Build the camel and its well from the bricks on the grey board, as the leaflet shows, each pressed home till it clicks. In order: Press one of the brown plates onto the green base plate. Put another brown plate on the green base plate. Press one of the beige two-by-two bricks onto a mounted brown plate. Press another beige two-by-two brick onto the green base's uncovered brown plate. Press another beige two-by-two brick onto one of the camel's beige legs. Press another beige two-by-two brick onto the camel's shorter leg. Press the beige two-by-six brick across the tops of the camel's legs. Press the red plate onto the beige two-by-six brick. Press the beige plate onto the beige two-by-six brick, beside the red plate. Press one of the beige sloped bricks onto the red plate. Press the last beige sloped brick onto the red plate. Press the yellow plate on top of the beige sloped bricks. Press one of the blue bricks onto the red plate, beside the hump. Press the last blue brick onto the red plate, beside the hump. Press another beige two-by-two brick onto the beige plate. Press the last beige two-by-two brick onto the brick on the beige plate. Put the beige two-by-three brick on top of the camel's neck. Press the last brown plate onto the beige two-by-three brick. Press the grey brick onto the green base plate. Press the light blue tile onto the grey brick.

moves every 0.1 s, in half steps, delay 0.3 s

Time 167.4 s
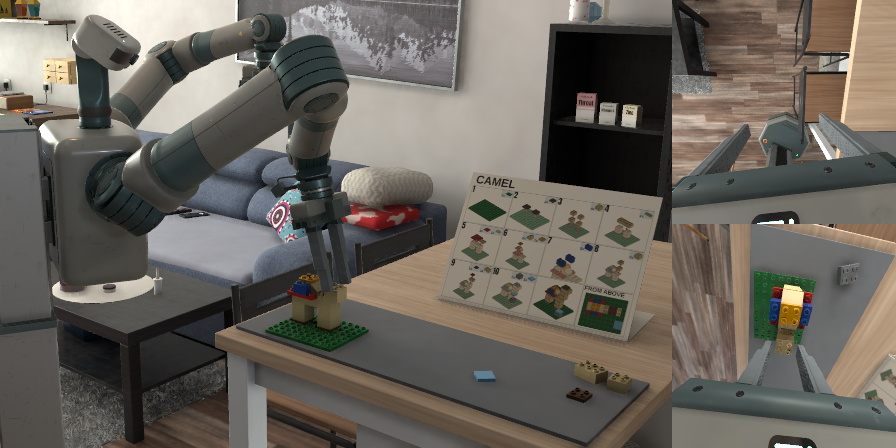C515 R503635651521596484560500580047e489528588 L461587791500600500586500449128e391544833

R619528439
R619536439496500496500
R619538439496500496500
R617538439496500494500
R619538439
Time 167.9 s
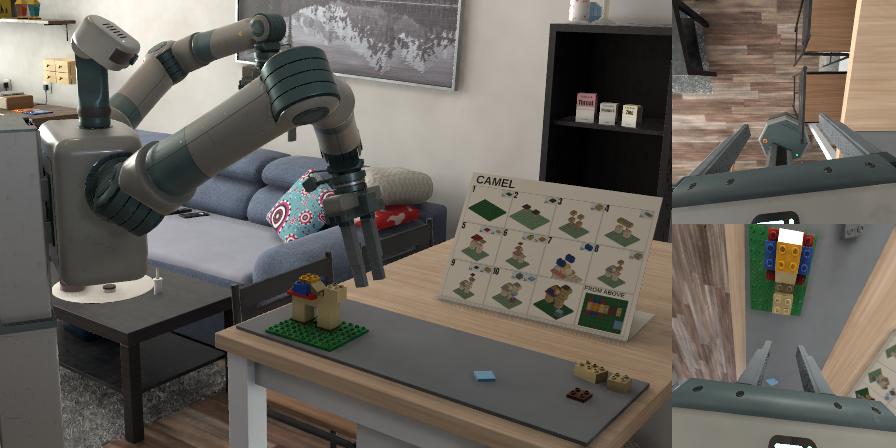C515 R521632642522596483561500579047e487533578 L461587791500600500586500449128e391544833

R617536441498500494500
R615536443498500494500
R602532448496500494500e526536509
R586526456
R559518469
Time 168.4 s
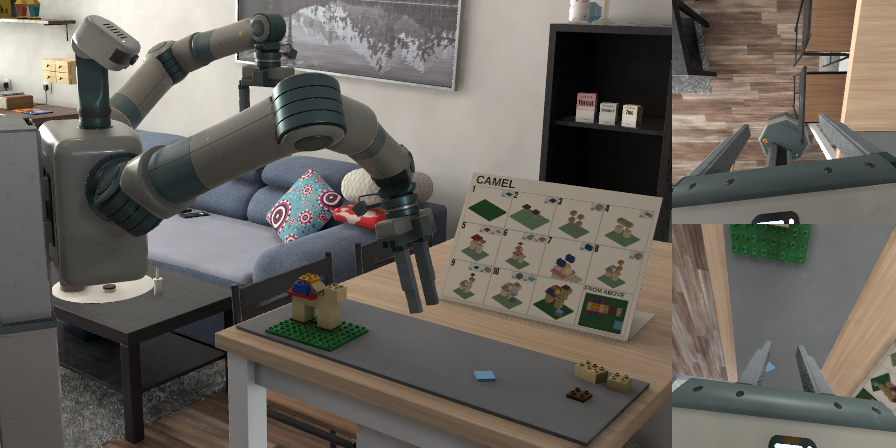C515 R545640629524595481561500579047e490542575 L460587791500600500586500449128e390544833

R533508483498500496500
hold
R502498500
hold
hold
